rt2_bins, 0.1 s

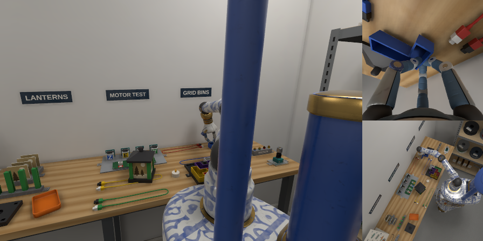R 550 -461 36, -6 -29 -95, 98 -22 1, 0, tips 0 -9 146, 5 4 146, -5 4 146. Base. Camera -225 383 478, 78 -58 -25, -60 -80 0

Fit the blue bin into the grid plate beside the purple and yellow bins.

0 127 130 139 128 128 130 220 128 128 128 128 128 128 128 128 128 128 128 128
